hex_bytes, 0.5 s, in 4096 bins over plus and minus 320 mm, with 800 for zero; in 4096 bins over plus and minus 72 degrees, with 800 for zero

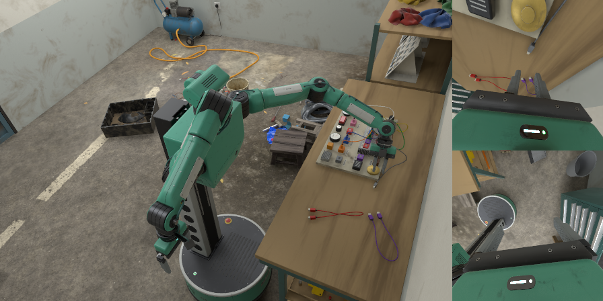R -286 1051 644, 0 100 0, -48 0 -88, 110. L 570 1359 1218, -18 88 -44, 93 1 -37, 30. Base. Camera 1471, -8 68 73, 99 12 0

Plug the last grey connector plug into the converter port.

8007FE7FF8008008000008CD7FF9647CB75D797BA9800800800
